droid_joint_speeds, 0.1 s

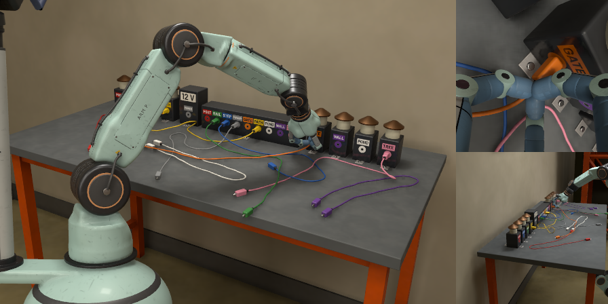R joints 64 25 89 54 37 -3, 387 -553 39, 52 -33 -79, -18 -94 28, 0, tips 0 -7 133, 7 4 130, -6 7 134. Torso joints 17. Base. Camera -1050 -278 582, 93 -1 -37, -1 -100 2

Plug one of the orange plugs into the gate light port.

[-0.02, 0.06, -0.11, -0.07, 0.02, 0.09, 0.96, 0.000, 0.015, -0.016, -0.016, -0.011, -0.016, 0.020, -0.010, -0.020, 0.000, 0.000, 0.000, 0.00]
